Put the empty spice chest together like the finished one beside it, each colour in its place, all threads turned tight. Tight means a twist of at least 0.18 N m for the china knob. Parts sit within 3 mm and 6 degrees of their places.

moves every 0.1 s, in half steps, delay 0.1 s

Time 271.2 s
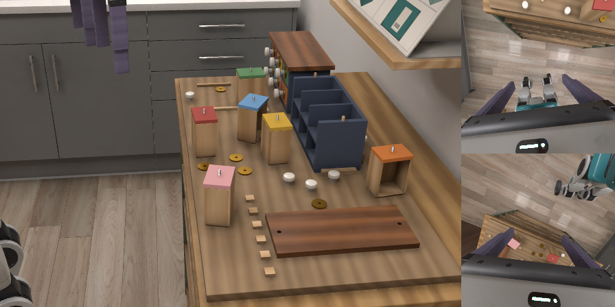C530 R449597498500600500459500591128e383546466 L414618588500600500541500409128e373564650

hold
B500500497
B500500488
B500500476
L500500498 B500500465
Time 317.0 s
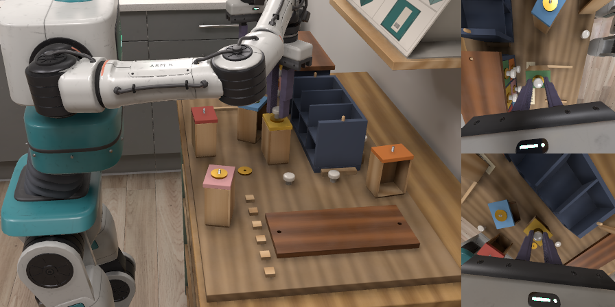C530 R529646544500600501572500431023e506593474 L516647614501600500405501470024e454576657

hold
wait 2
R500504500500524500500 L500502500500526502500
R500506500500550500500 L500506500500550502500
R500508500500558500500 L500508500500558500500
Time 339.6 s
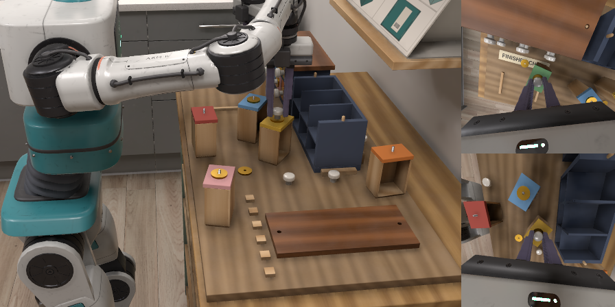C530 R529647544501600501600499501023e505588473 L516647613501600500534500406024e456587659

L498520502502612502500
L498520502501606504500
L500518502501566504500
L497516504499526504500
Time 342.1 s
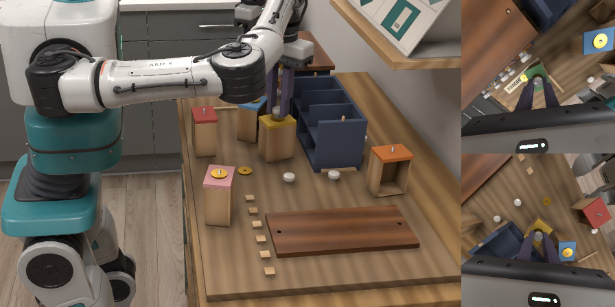C530 R529646544500600501410499544023e506592473 L516648614501600500456500410023e457588659

R500500500500404498500
R500502500500404498500 L498500502
R500502500500404498500e500504498
R500504500500410500512 L498500500500500500512
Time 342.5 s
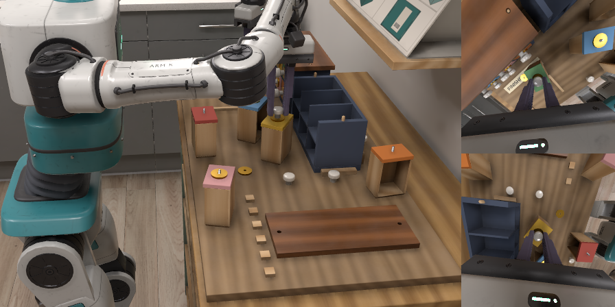C530 R529646544500600501404500472023e506593473 L516648614500600500456500410023e456588660

R500504500498444500500
hold
R500500500500498500500 L500500500
R500500500500496500500 L500498500500494502500
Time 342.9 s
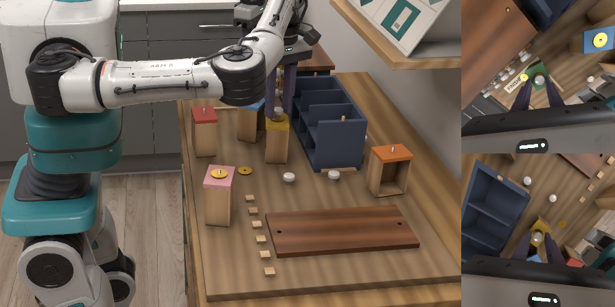C530 R529647544500600500414500449035e506593474 L516648614501600500456500410035e456588660

R500500500500478500500 L500498500500466502500
R500500500500458500500 L502496500500434500500
R500500500500448500500 L500498500500420500500
R500500500500448498500e498496498 L500500500500418500500e500490498
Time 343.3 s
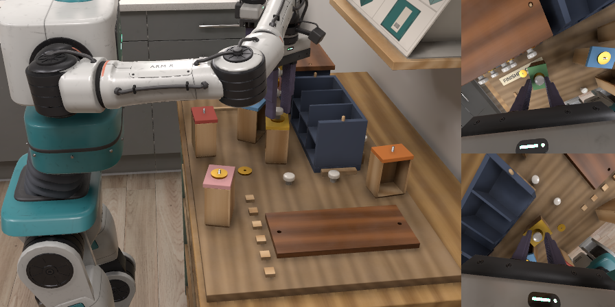C530 R529647544500600500431500428035e506594474 L516647614500600500496500400035e457588659

R500500500501448496500 L500500500500416500500
R500500500497446492500 L500498500500416500500
R502500500494446485500 L500500500500418500500
R502500500493448479500 L500502500498418502500
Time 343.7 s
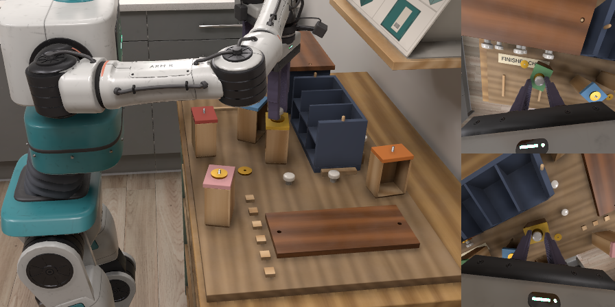C530 R529647544507600499465501406035e506593473 L516647614500600500556500417035e456586659

R502500498493448467500 L500500498491416507500
R504500501494452455500 L498500498482416514500e491502507
R504498501495468449500 L499500496463418517500
R504498501495486447500e497482495 L499500496447424519500
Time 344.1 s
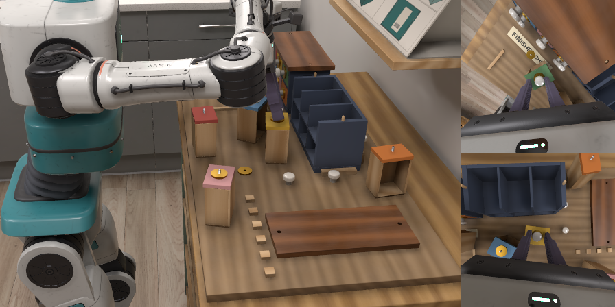C530 R530647544538593501499502400035e505591468 L516647613495598483594499467035e454588661

R506498501497496447500 L501500496435454517500
R504498501499500447500 L501498496430484512500
R504498501501502454500 L501496494432498509500
R504496501502500460500 L501496496438502507500
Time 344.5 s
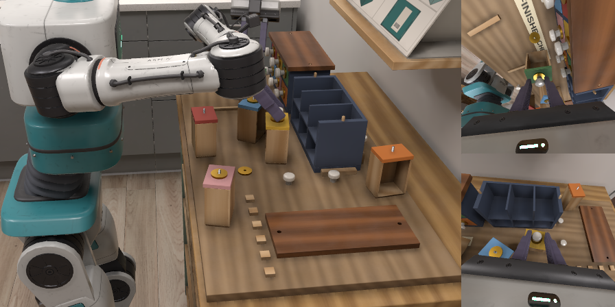C530 R531646544570571501501501400035e505589472 L516646612492577436599500488035e447599667

R502496500500500470500 L500496498453500505500
R500498500499500478465 L498498498469500504465
R500500500500500488500 L498500498486500500500
L500500498496500499500
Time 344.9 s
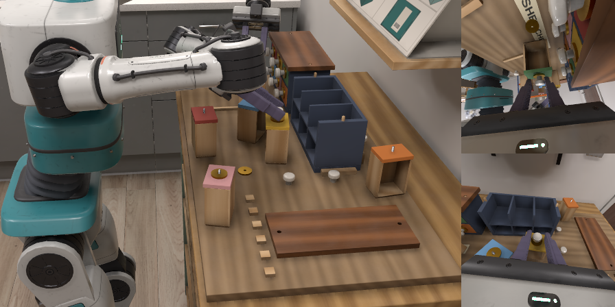C530 R531645544582557502502501400033e506590476 L516646612490557419599500488035e447605667

hold
hold
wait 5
L498498498
L496498497
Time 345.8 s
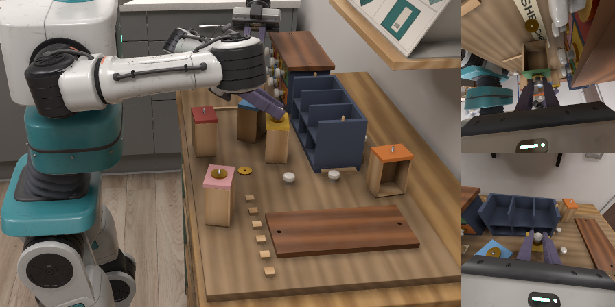C530 R531645544582557502502501400024e506590476 L516646612490557419599500488023e447604667

L498498500
hold
hold
hold
R500498498 L500494500
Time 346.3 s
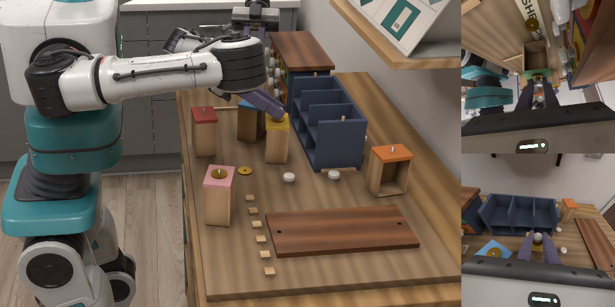C530 R531645544582557502502501400024e506590476 L515646611491558419599499488023e447604667

R503492496 L499486496500502498500
R505480493 L492470487505504493500
R506468489e495492491 L483454477510506483500e474472512
R506456483e493474475 L473438462516510472500e462464515
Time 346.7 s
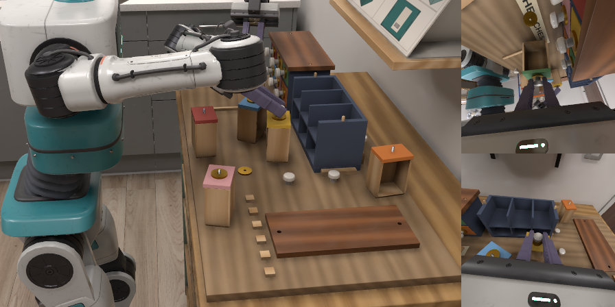C530 R532642543582557501501501400024e505588474 L514639609492561421599493485023e444601668

R512446475e487460466 L465430447521514463500
R519434466e483460451 L463426436526518459500
R524426459e480466443 L462430430528520458500
R527422451 L465444420531522456500
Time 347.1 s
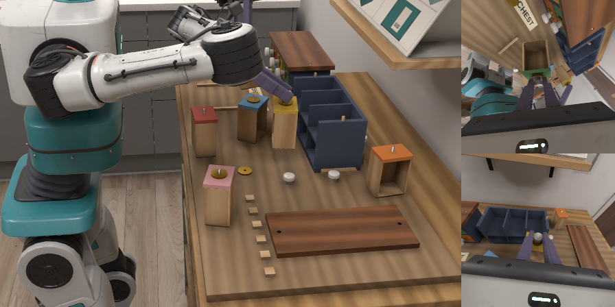C530 R536628536582558502501501400024e502580463 L506624595505577436590469469023e438593670

R528420447 L472460411534524458500
R525424449500502498500 L480476400536526461500
R527432453 L487490391536528461500e570438449
R527440455 L491502390538528463500e581426427
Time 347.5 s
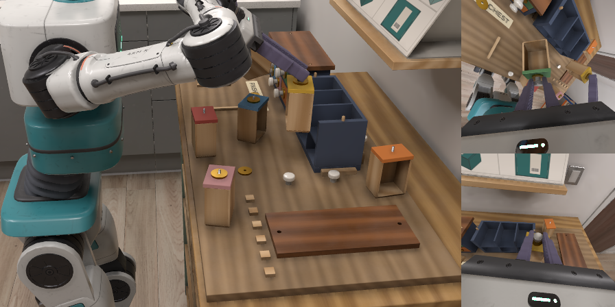C530 R542611525582557501501501400024e496574449 L501618574521588457569456442023e449582663

R525450455 L495508390539528465500e586422407
R525464453 L503526397543530466500e585428387
R527476451 L511546407545530466500e579440372
R532488444 L523570421547530468500e570458361
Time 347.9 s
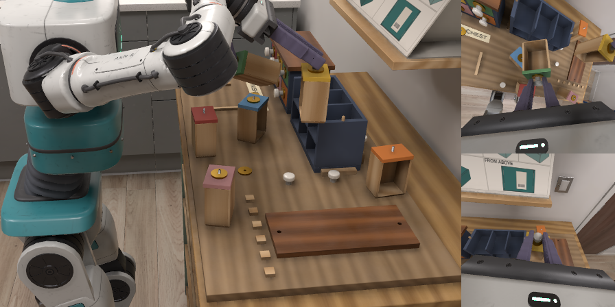C530 R547603514582557501501501400024e490574439 L502624551537591481542465416023e467566638

R536496434 L534590432550530473500e563478353
R536502434 L542596443550528477500e553498352
R531500442 L545590454545526480500e540512364
R525500453 L543570468535520485500
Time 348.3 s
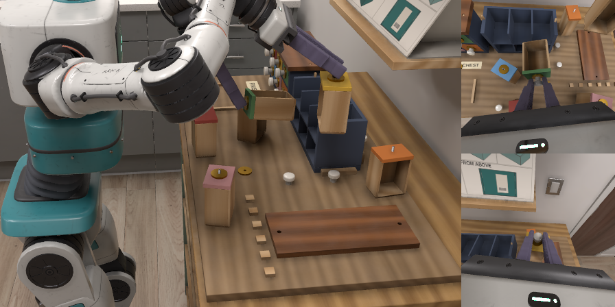C530 R555603500582557501501501400024e484579428 L510644538552585505518494402023e479564606

R519500464 L539546481521512491500
R513498478 L527522494511506495500
R508498489 L514508500
L506502503
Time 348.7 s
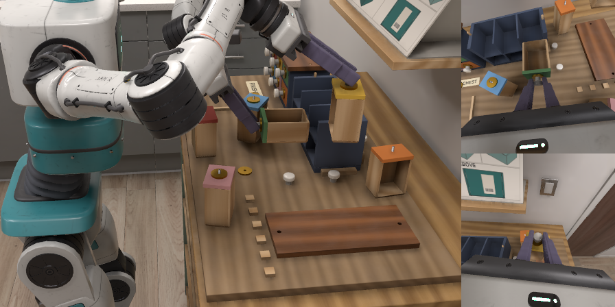C530 R558602495582557501501501400024e481582424 L516650535557582510512504401023e481567598

hold
hold
hold
hold
L504498501502498500500
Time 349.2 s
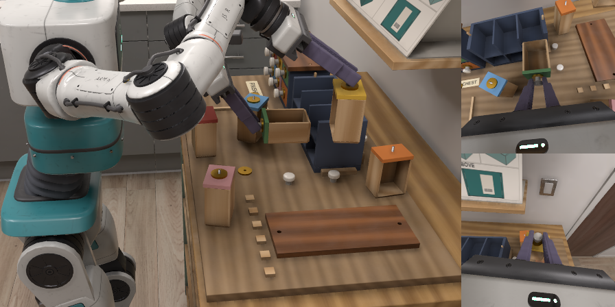C530 R558602495582557501501501400024e481582424 L517650535556582510512504401023e481567598

L508498501502498502500
L512498502501498504500
L518498503499498504500
L520500503
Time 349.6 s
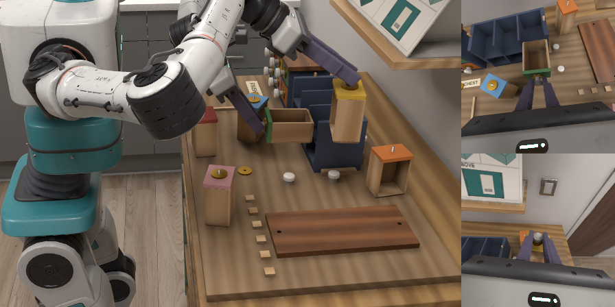C530 R558602495582557501501501400024e481582424 L519650536554583512514505401023e482568598

L520500503
L516498502
L516498502
L514498502
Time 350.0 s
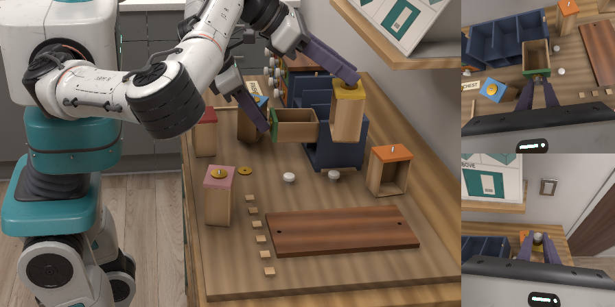C530 R558602495582557501501501400024e481582424 L521650536553584511513505401023e482568599

hold
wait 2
L508500503
L502500502
L494500501
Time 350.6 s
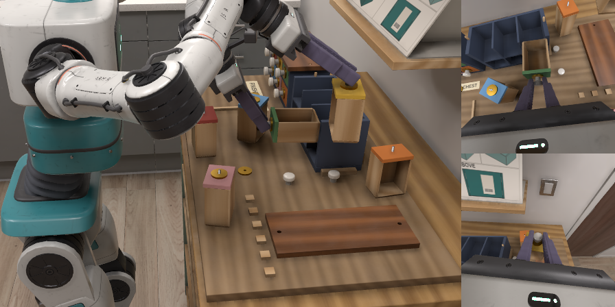C530 R558602495582557501501501400024e481582424 L522650536553584511513505401023e482568599

L488500500
L486498498
L486498496
hold
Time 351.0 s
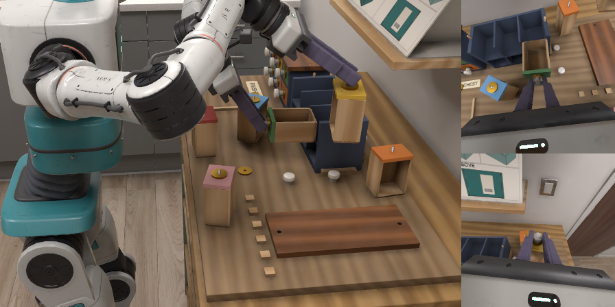C530 R558602495582557501501501400024e481582424 L519650536554583512514505401023e482568598

L498500500
hold
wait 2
L502500498500498500500
L507500497
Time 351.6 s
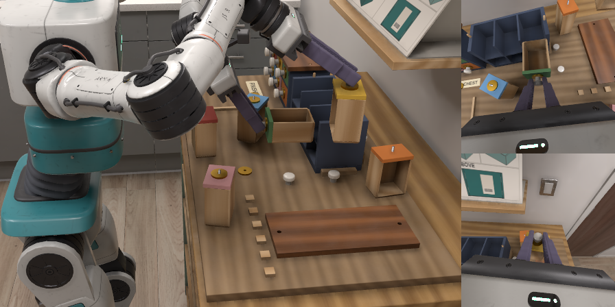C530 R558602495582557501501501400024e481582424 L519650535554583512514505401023e482568598

L510498497500498502500
L512498498
L514498500
L514500502
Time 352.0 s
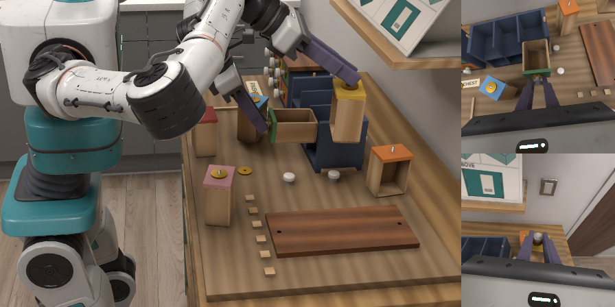C530 R558602495582557501501501400024e481582424 L521650535553584513515505401023e482568597

L514500502498500500500
L516500502
hold
hold
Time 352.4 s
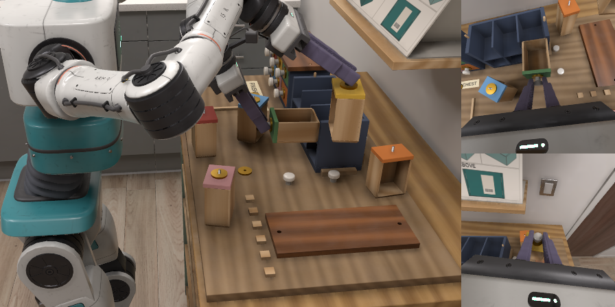C530 R558602495582557501501501400024e481582424 L521650535552585512514505401023e482569598

L510500499501498496500
L506500499
L498500500
L490498499
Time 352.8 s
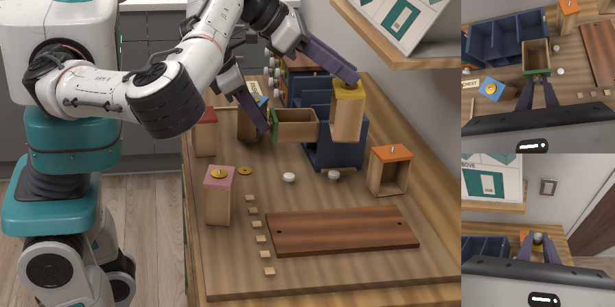C530 R558602495582557501501501400024e481582424 L521650535552585512515505401023e482569598

L486498498
L488500498
L494500499
hold
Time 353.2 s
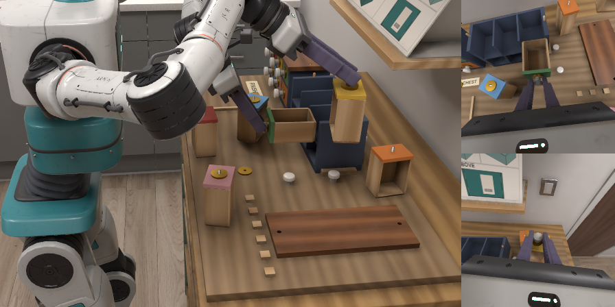C530 R558602495582557501501501400024e481582424 L519650535553584512515505401023e482568597

hold
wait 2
L502500502500500502500
L504500503
L510500503500500502500
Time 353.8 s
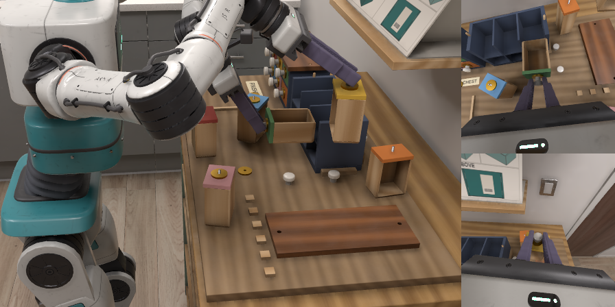C530 R558602495582557501501501400024e481582424 L519650535552585512515505401023e482568598

L512500502500500502500
L514500502
L514500502
L514498502
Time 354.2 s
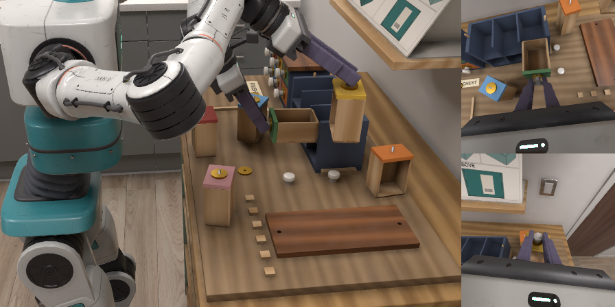C530 R558602495582557501501501400024e481582424 L521650535550585512515505401023e482569598

L514498502
L514500502
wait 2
L510502499
L504502499
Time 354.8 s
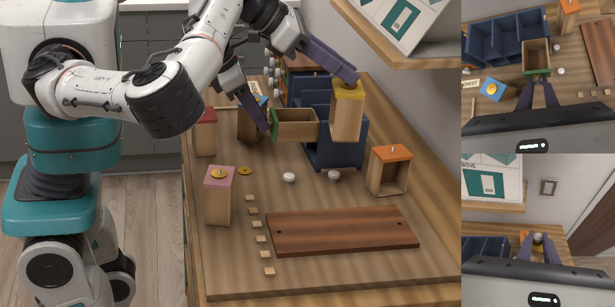C530 R558602495582557501501501400024e481582424 L521650535550586512515505401023e482569599

L496500499
L490500499
L486500498
L486500496
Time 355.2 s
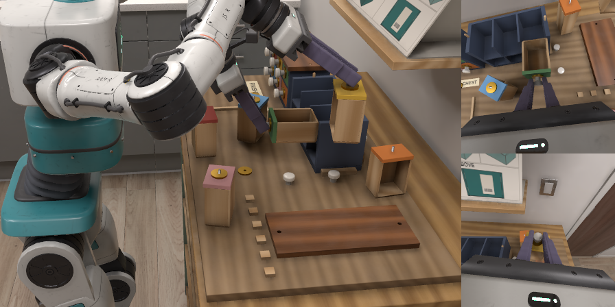C530 R559603495582557501501501400024e481582424 L520650535551585512515505401023e482569598

hold
L498498500
hold
hold
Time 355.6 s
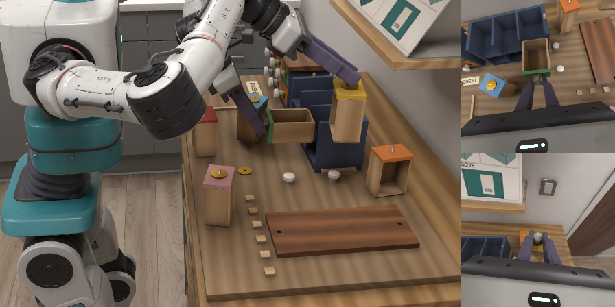C530 R558602495582557501501501400024e481582424 L519650535551585512515505401023e482568598

L500500500
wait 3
L502500498
L507500497498500502500
L510500497
L512498500500500502500
L514500500
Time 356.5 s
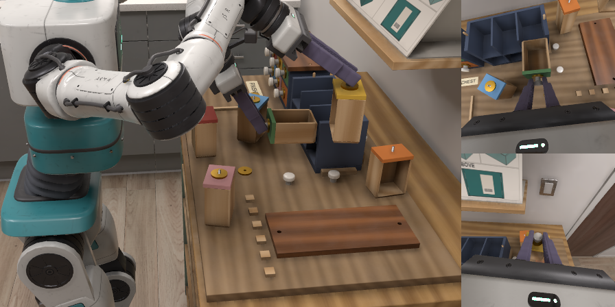C530 R558602495582557501501501400024e481582424 L520650534550586511515504401023e482569598

L514500500
L514498502
L516498502
L516500500
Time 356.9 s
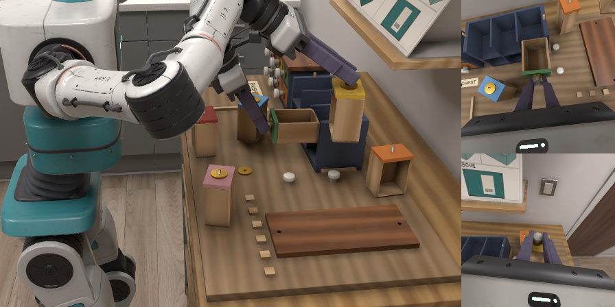C530 R558602495582557501501501400024e481582424 L521650535549587512515505401023e482570599

hold
hold
L512500500
L506500499
L498500498
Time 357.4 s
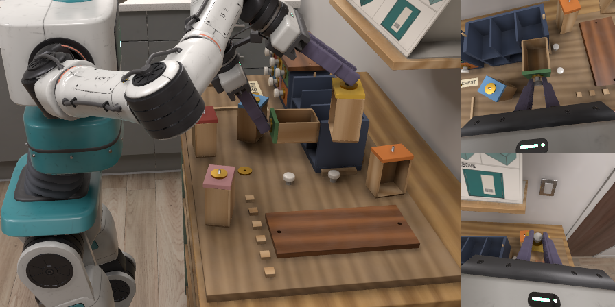C530 R558602495582557501501501400024e481582424 L521650535548587512515505401023e482570598

L492500497
L486500498
L486498498
hold
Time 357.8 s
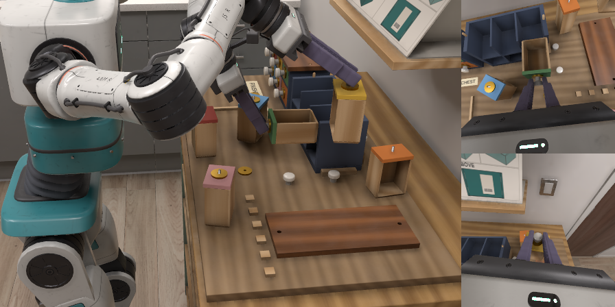C530 R558602495582557501501501400024e481582424 L519650534550586512515504401023e482569598

hold
hold
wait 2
L502500502500500502500
L506502503
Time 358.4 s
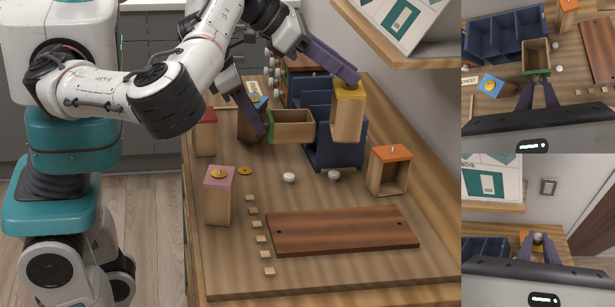C530 R558602495582557501501501400024e481582424 L519650534549586512515505401023e482569598

L510502503500498502500
L512502504500498502500
L512500504
L514498504
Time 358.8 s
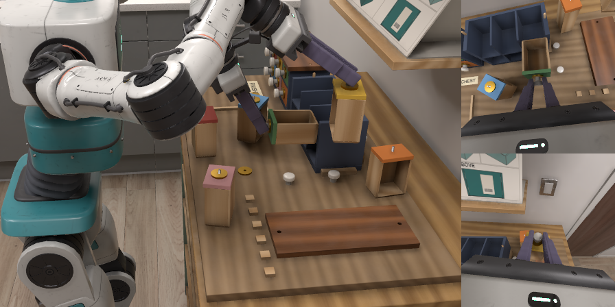C530 R558602495582557501501501400024e481582424 L521650535547587512516505401023e483570599

L516498502
L516500502
L516500502498500498500
hold
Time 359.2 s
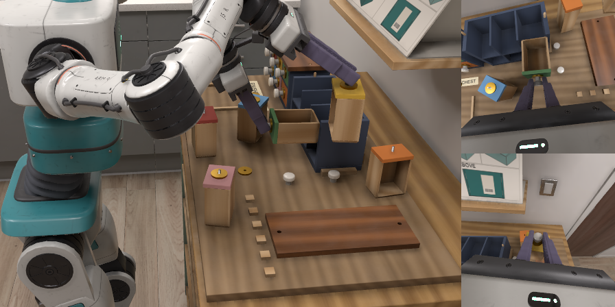C530 R558602495582557501501501400024e481582424 L521650535547588512515505401023e483570599

hold
L510500501
L506500501
L498500498
